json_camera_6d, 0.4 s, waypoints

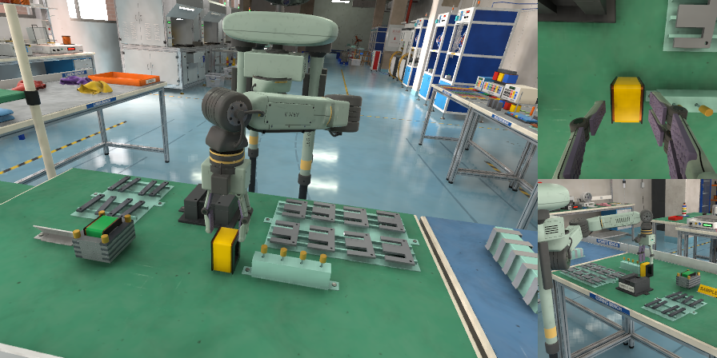R -88 100 662, -6 90 42, 98 12 -13, 60. Base. Camera 466, 6 -91 -42
{"arm": {"position": [-0.088, 0.100, 0.662], "rotation": [0.170, -0.408, 0.897, 0.984, 0.124, -0.130], "gripper": 0.060}, "base": [0.000, 0.000, 0.000]}

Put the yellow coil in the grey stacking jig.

{"arm": {"position": [-0.089, 0.123, 0.672], "rotation": [0.184, -0.402, 0.897, 0.981, 0.129, -0.144], "gripper": 0.060}, "base": [-0.001, 0.000, 0.000]}
